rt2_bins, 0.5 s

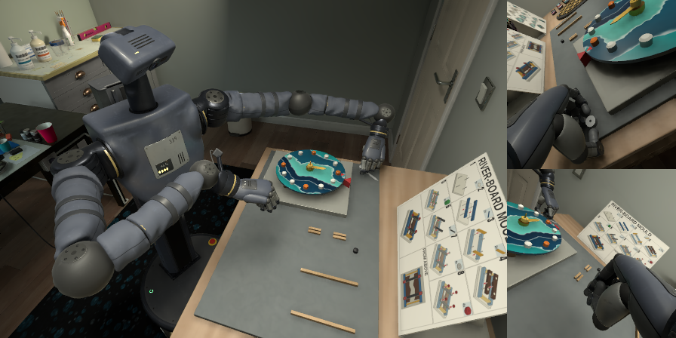R 432 111 132, 15 26 -95, 68 67 29, 0, tips 21 44 80, 17 47 124, 6 44 74, -10 40 66, -22 39 60. L 498 575 7, -9 -4 -99, -40 92 0, 15, tips 17 -26 106, 17 -68 107, 6 -43 74, -10 -40 66, -21 -39 60. Base. Camera 816 -305 742, -56 53 -64, 72 69 -5

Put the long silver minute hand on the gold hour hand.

0 128 128 128 128 128 128 255 128 128 128 128 128 128 128 128 128 128 128 128 128 128 128 128 128 128 128 128 128 236 128 124 128 129 133 128 128 128 128 128 128 128 128 128 128 128 128 128
